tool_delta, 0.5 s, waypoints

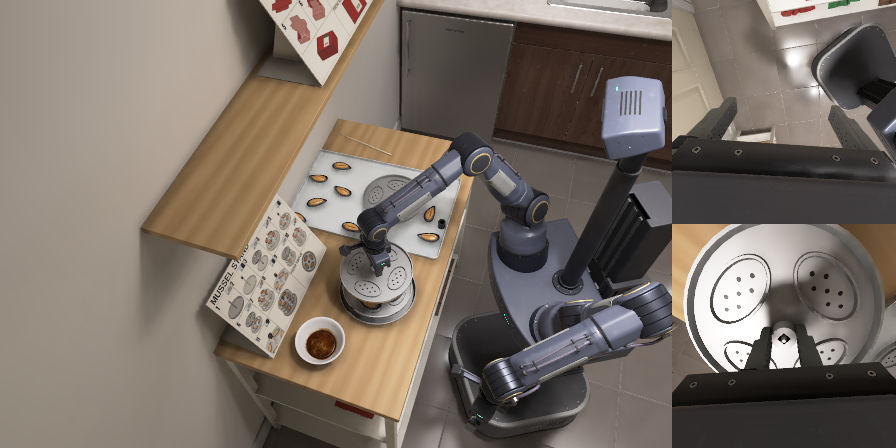R -10 1350 802, 0 100 -1, -38 1 92, 28. L 228 1322 381, -7 100 5, 57 0 82, 110. Base. Camera 1503, -8 81 58, 100 10 0

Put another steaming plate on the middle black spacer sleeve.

R500501547499500500472 L501501500500500500500 B500500500
